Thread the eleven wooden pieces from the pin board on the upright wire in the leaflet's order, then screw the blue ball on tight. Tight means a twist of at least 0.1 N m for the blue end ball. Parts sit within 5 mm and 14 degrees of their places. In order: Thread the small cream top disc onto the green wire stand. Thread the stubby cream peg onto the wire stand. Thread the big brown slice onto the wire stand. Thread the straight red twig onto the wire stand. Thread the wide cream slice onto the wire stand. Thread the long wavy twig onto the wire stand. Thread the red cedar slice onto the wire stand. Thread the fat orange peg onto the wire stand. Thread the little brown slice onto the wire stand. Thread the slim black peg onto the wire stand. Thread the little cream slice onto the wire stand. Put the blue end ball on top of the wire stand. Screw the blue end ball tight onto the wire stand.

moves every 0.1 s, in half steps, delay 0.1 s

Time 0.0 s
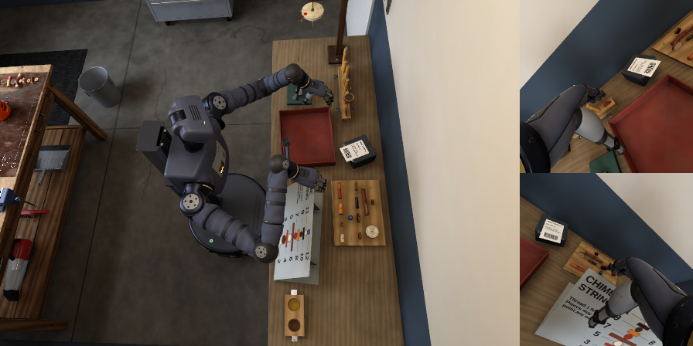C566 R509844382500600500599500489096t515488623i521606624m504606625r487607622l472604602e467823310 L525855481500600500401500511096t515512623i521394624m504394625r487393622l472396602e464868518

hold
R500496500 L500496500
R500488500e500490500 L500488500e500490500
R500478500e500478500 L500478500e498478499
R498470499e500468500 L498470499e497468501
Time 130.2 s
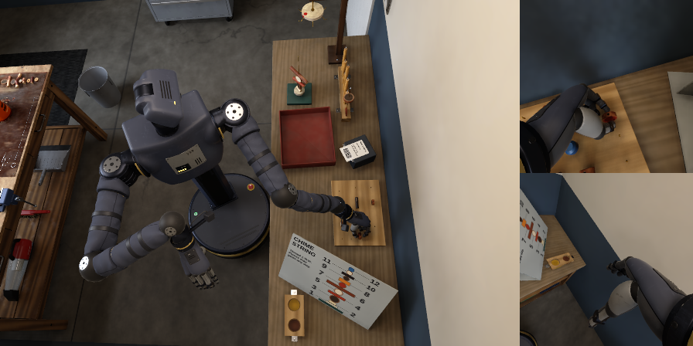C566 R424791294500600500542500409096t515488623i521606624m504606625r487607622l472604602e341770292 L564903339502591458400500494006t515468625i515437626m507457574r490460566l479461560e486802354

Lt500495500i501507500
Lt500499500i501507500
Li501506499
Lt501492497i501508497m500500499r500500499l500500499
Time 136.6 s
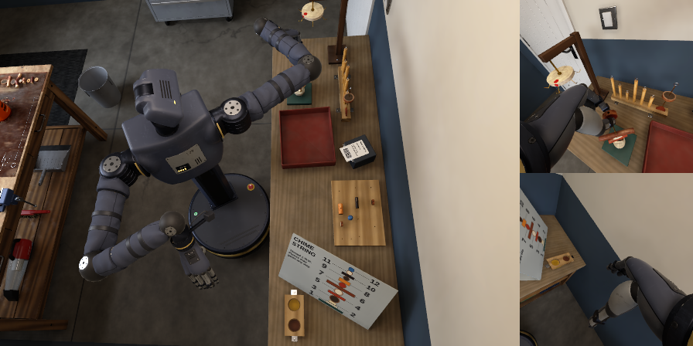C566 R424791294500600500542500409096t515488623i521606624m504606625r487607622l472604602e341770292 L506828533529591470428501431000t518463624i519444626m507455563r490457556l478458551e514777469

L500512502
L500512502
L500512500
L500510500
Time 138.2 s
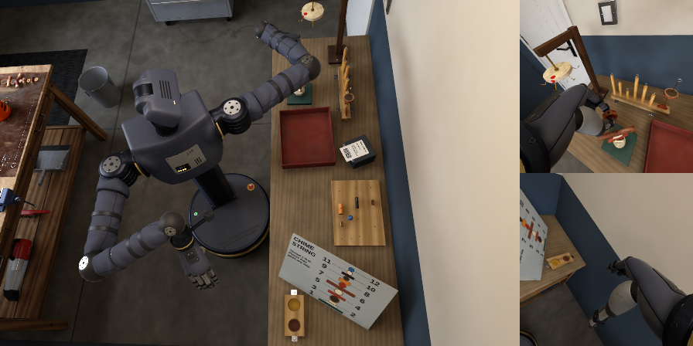C566 R423791294500600500542500409096t515488623i521606624m504606625r487607622l472604602e341770292 L506834533529591470428501431000t517464624i519445626m507455563r490457556l478458551e514778469

L502536500t503482494
L502548500
L502560500
L500570500
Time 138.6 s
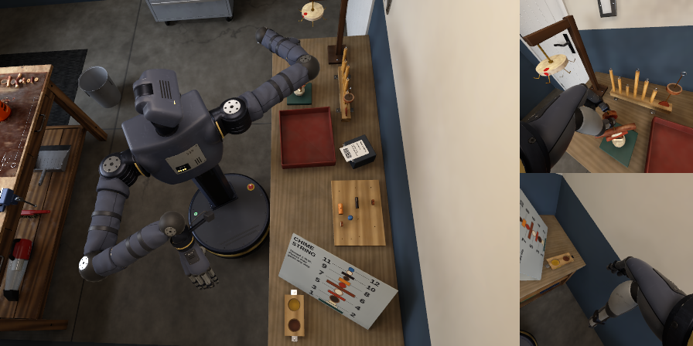C566 R424791294500600500542500409096t515488623i521606624m504606625r487607622l472604602e341770292 L506844534530591470428501431000t517464625i519445626m507455563r490457556l478458551e512779471

L500572498
L500564498
L500552500
L502538500
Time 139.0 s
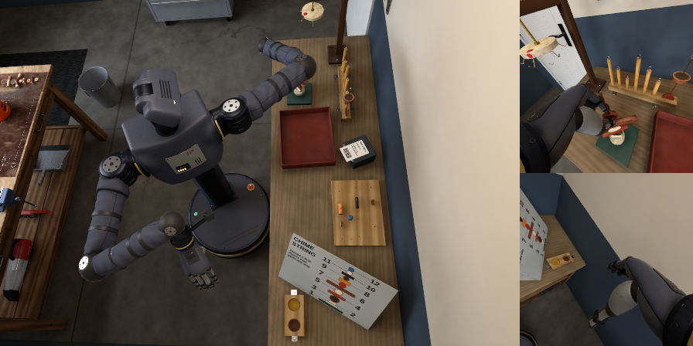C566 R424791294500600500542500409096t515488623i521606624m504606625r487607622l472604602e341770292 L506858533530591470428501431000t517464625i519445626m507455563r490457556l478458551e509783475

L502526499t502486495i500514494
Lt501495499i500504499
L500504500t500501500i501499500
L500502500t500502500i501498500
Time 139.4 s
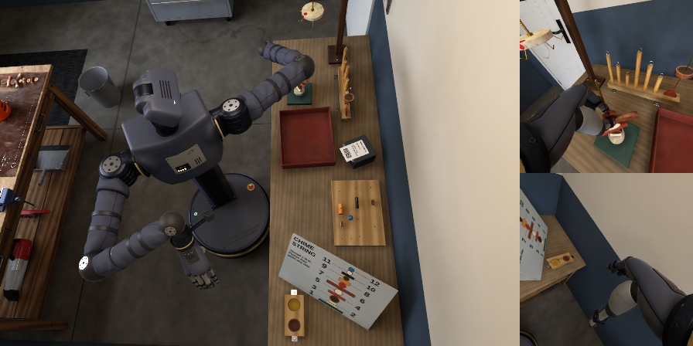C566 R424791294500600500542500409096t515488623i521606624m504606625r487607622l472604602e341770292 L506862533530591470428501431001t517465625i518444626m507455563r490457556l478458551e509783475

Lt500503500i500497500
Lt500504500i500496500
Lt499506500i498493500m500501505r500501502l500502504
Lt499503499m500502507r500502506l500501503
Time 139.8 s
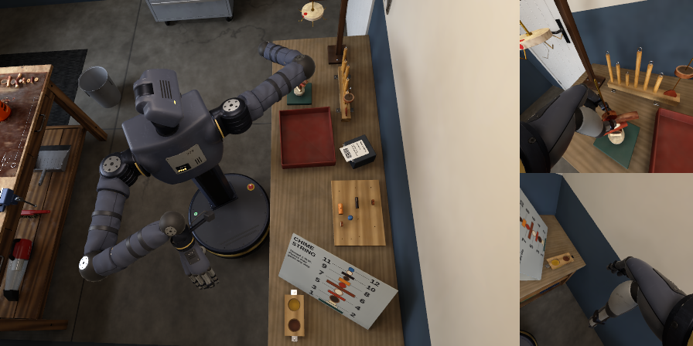C566 R424791294500600500542500409096t515488623i521606624m504606625r487607622l472604602e341770292 L506862533529591470428501431008t517470625i518439626m507455564r490458557l478459552e509784475

Lt499501499i498496499m500502507r500501504l501502506
Lt499500500m500500506l501500503
Lt499500500i499500500m500500504r500500502l500500503
Ll500500502
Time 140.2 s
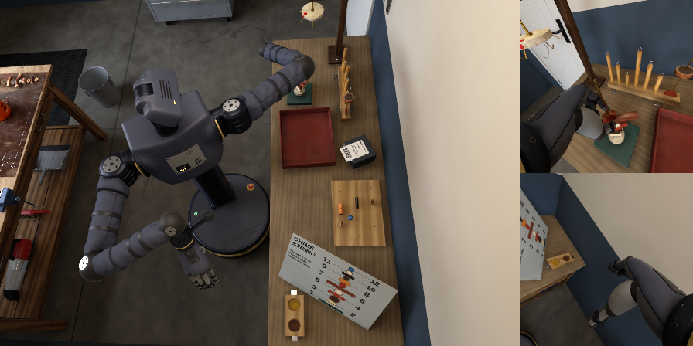C566 R424791294500600500542500409096t515488623i521606624m504606625r487607622l472604602e341770292 L506862533529591470428501431011t516472625i516435625m507457573r490459562l478460557e509783475

Lm500500502r500500502
Lr500500502l501500501
Lr500500502l501500501
L498498501t500504500i500496500
L487492511t500506500i500493500r500501501l500501501
L473486527r500501501
L454488549498500500500
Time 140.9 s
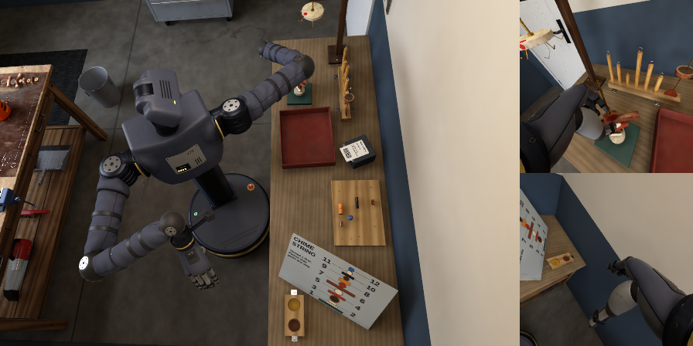C566 R424791294500600500542500409096t515488623i521606624m504606625r487607622l472604602e341770292 L504861535529591470428501431017t515476624i516430626m507457574r490459565l478461559e507784477

L437492559r500500501
L422490535
L417486495
L425482453e495492505
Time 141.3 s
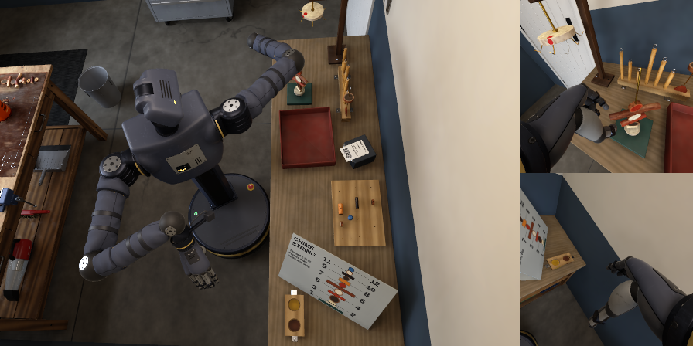C566 R423791294500600500542500409096t515488623i521606624m504606625r487607622l472604602e341770292 L490858544530590469428500431020t515477624i516428626m507457574r490460566l478461560e497786486

L441478426e510486494
L482466420500504500500
L524456425500510500500
L558452438500512502500
